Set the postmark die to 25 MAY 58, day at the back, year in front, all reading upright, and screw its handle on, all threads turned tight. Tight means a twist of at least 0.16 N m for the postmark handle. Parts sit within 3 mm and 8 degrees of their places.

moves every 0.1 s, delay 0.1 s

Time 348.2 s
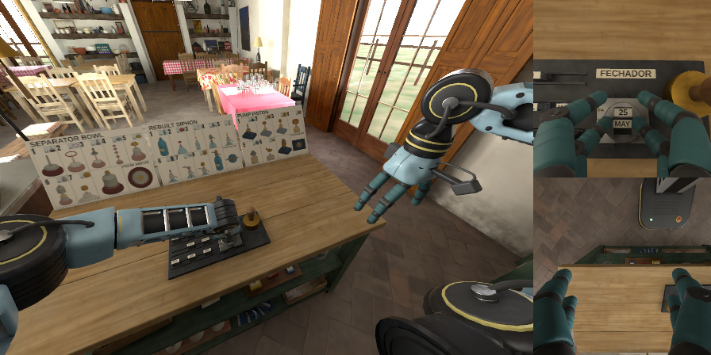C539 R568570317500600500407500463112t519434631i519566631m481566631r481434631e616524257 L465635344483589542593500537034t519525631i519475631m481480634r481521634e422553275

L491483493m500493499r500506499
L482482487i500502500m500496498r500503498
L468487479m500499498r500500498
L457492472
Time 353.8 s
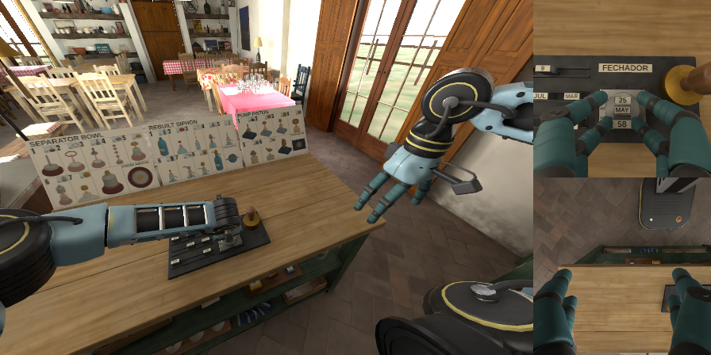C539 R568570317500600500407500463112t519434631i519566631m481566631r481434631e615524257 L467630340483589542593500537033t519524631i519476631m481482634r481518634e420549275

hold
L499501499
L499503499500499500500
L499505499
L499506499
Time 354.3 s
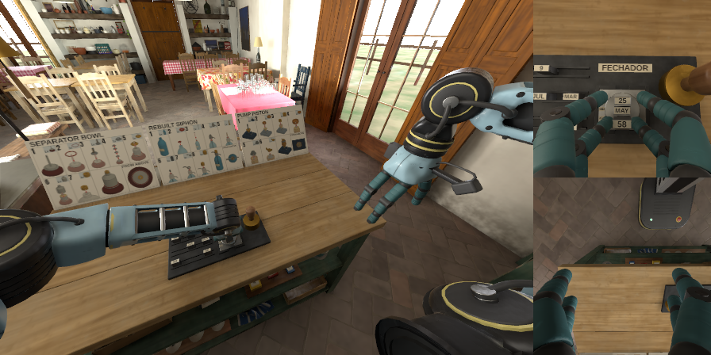C539 R568570317500600500407500463112t519434631i519566631m481566631r481434631e616524257 L467631340483589542593500537033t519524631i519476631m481482634r481518634e420550275

L499506499
L499506499
L499506499
L500506498
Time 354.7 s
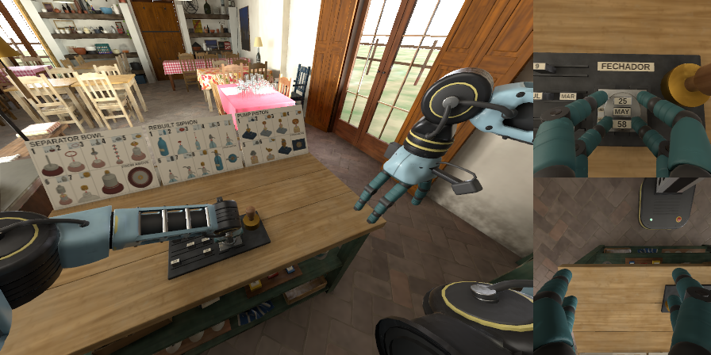C539 R568570317500600500407500463112t519434631i519566631m481566631r481434631e616524257 L467633340483589542593500538033t519524631i519476631m481482634r481518634e421551275

L500506498
hold
hold
L499500499
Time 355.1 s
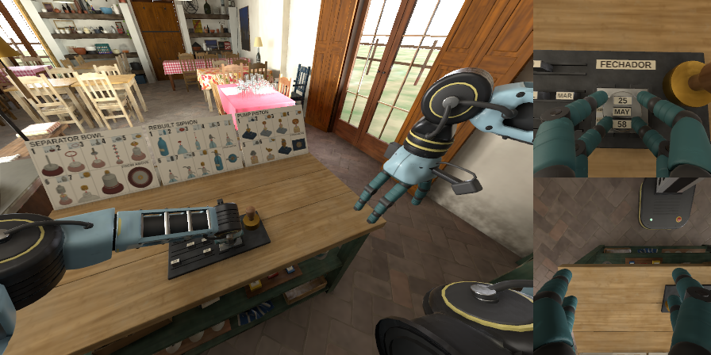C539 R568570317500600500407500463112t519434631i519566631m481566631r481434631e615524257 L467635340483589542593500538033t519524631i519476631m481482634r481518634e421552275

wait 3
Re504509506
Re507517510
R498500499500497500500t500508500i500492500m500492500r500508500 Lm500507498r500493498
R494502502500486500500t500512500i500488500m500488500r500512500 Lm500501500r500498500
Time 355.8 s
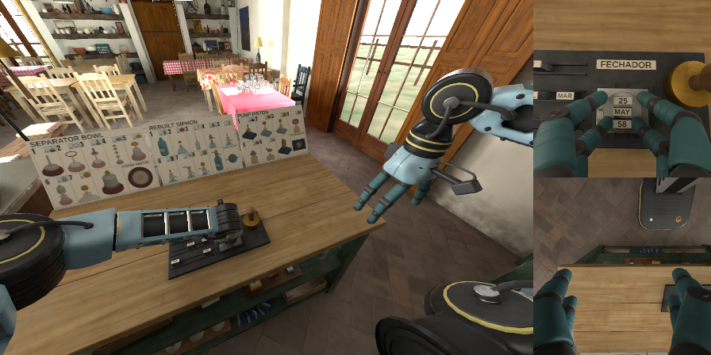C539 R568570317500600500407500463112t519435631i519565631m481565631r481435631e616526258 L467635340483589542593500538033t519524631i519476631m481482634r481519634e421552275

R487505505500472500500t500511500i500489500m500489500r500511500 Lt500502500i500498500m500498500r500502500
R478509510500454500500t500511499i500490499m500490499r500510499 Lt500504500i500496500m500496500r500504500
R469513514500440500500t500511500i500489500m500489500r500511500e498541557 L499498499t500502500i500498500
R460517519501431500500t500511500i500489500m500489500r500511500 L500492499t500498500i500501500
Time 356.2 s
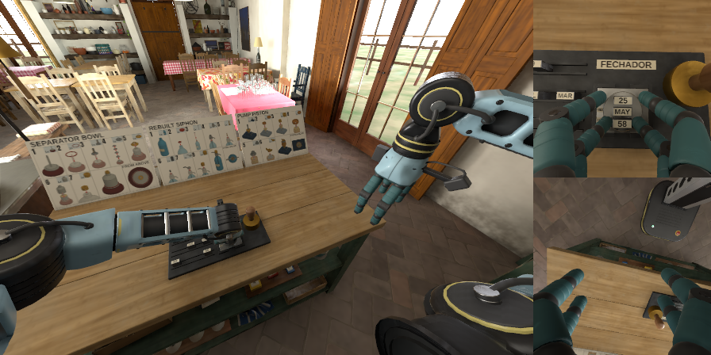C539 R564572319500600500424500434085t519450631i519551631m481551631r481449631e618532265 L467635340483589542593500538038t519527631i519474631m481480634r481521634e421552275

R454521522501428500500t500512500i500488500m500488500r500512500 L499483499m500497499r500503499
R450522524501427501500t500512500i500489500m500489500r500511500e462572579 L497471498i500502500m500494498r500505498
R447522524501427501500t500512500i500489500m500489500r500511500e459547562 L492463494m500496498r500503498
R446521523501426500500t500512500i500488500m500488500r500512500e459522549 L481459487i500501500m500499498r500501498
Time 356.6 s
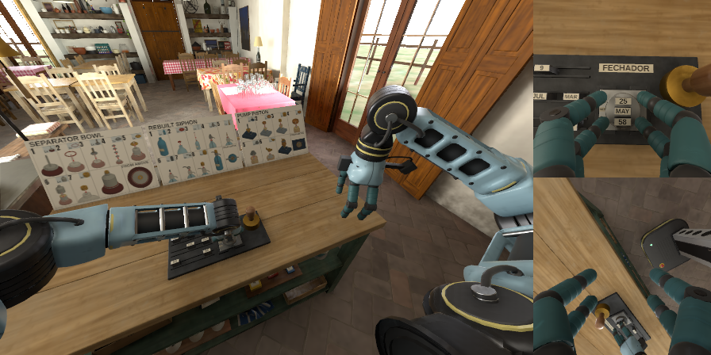C539 R550579326499600499494499400057t519465631i519538631m481538631r481462631e612555290 L466629340483589542593500538033t519525631i519475631m481475633r481525633e420550274

R446521522502426499500t500505500i500489500m500489500r500511500e460508542 L468461479r500499499
R446522523502426500500t500504500i500495500m500495500r500505500e464497535 L456467473m500501499
R447523525502426500500i500498499m500498499r500502499e465490531 L448474470500500500500e454477466
R448523526501426501500t500508498i500490497m500490497r500510497e464491528 L444479467m500501500
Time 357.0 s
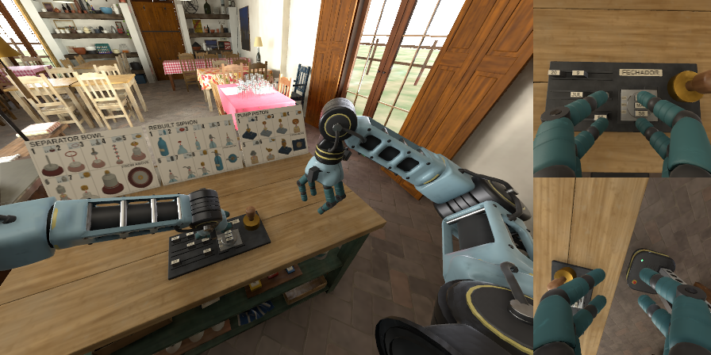C539 R533586334500600499569499427038t519474631i519528631m481528631r481472631e599560305 L457617334483589543593500538033t519524631i519476631m481475631r481525631e411542269

R449522526501426501500t500502499i500497499m500497499r500503499e459496527 L443482466r500499500
R449522525501426501500t500499500i500499500m500499500r500501500e456502525 L443483465
R449523525502426501500i500502501m500502501r500498501e455505522 L444483466
R449523525502426501500 L447484468
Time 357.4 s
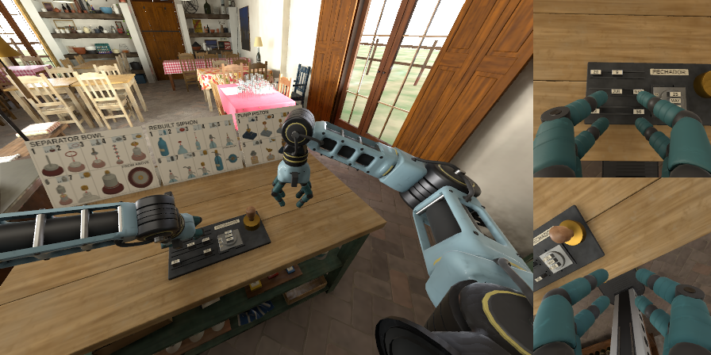C539 R517594343501600498600499501032t519476631i519524630m481524630r481476630e586559314 L439612324483589543593499537033t519524631i519476631m481476631r481524631e396536255

R449524525501426502500 L453486471
R451525525501426501500 L464490477
R453527524501426501500 L474493484
R458527523501426501500
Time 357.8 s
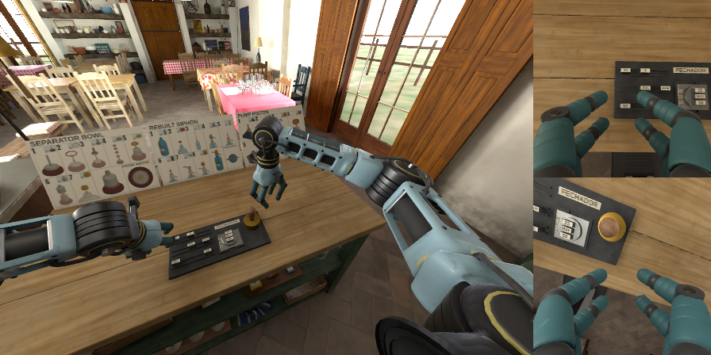C539 R501601351501600499567500574034t519475631i519525631m481525631r481475631e571561320 L425607316483589543593499537033t519524631i519476631m481476631r481524631e385535240

R463527520501426502500
R471525516501426502500 L498499498
R480524512501430502500
R488520508501440501500
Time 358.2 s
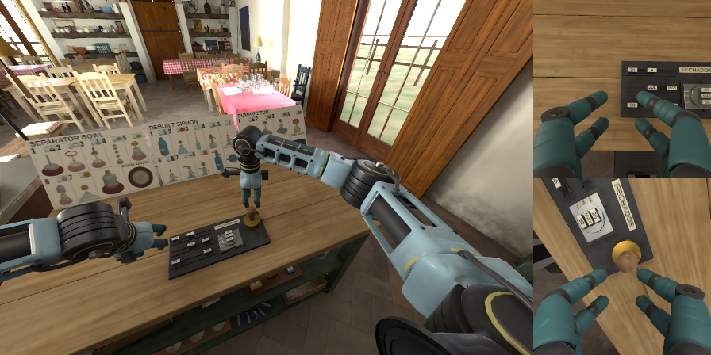C539 R489610357501600499492501600034t519475631i519525631m481525631r481475631e557562322 L422607314483589542593500538033t519524631i519476631m481476631r481524631e384535236

R495515504501454501500
R499509502501472501500
R501504500501486501500 L501499499
R501501500
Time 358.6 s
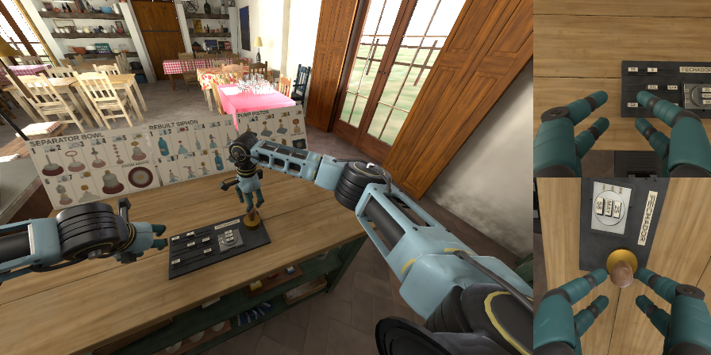C539 R486615359500600500446501584034t519475631i519525631m481525631r481475631e554563322 L422607314483589542593500538033t519524631i519476631m481476631r481524631e383535236

hold
hold
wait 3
R502499498
hold
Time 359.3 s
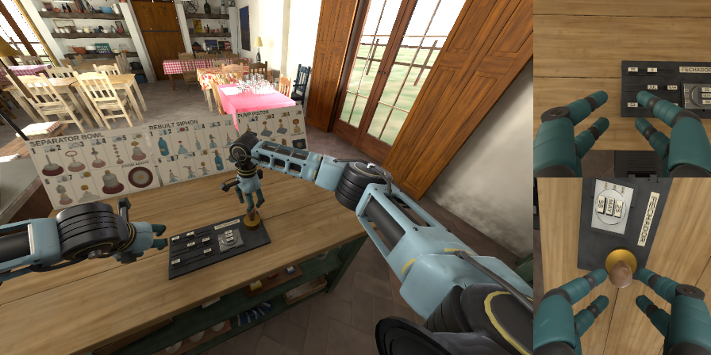C539 R486615359500600500444500583034t519475631i519525631m481525631r481475631e554563322 L422607314483589542593500538033t519524631i519476631m481476631r481524631e383535236

hold
hold
R502507499500499500500
R502515499
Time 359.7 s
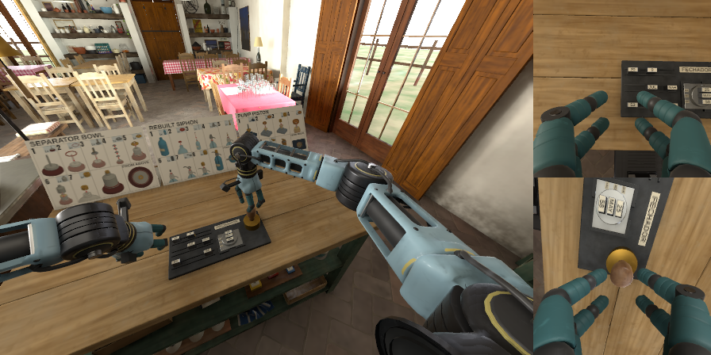C539 R487615358500600500444500583034t519475631i519525631m481525631r481475631e554563322 L422607314483589542593500538033t519524631i519476631m481476631r481524631e383535236

R502523499500498500500
R502528499500498500500
R501526500500498500500
R501521499500498500500
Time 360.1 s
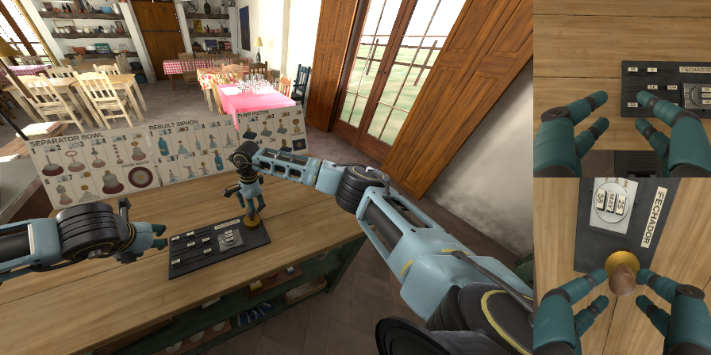C539 R487622358500600500442500581034t519475631i519525631m481525631r481475631e554566322 L422607314483589542593500538033t519524631i519476631m481476631r481524631e383535236

R501512499 L501499499
hold
hold
hold
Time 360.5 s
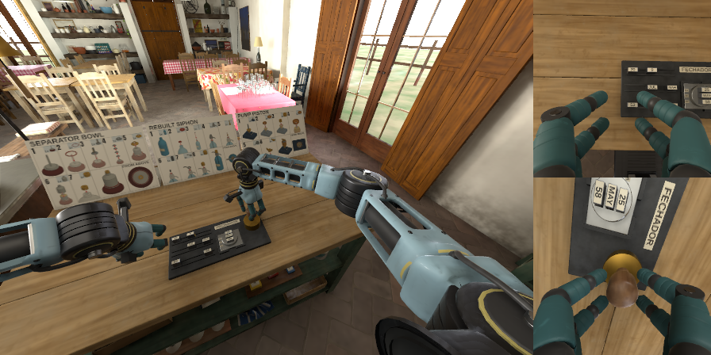C539 R487627359500600500441500581034t519475631i519525631m481525631r481475631e554568321 L422607314483589542593500538033t519524631i519476631m481476631r481524631e383535236

hold
Rt500511500i500489500m500489500r500511500
Rt500503499i500495499m500495499r500505499 L501500499
Rt500503500i500497500m500497500r500503500
Rt500504500i500496500m500496500r500504500
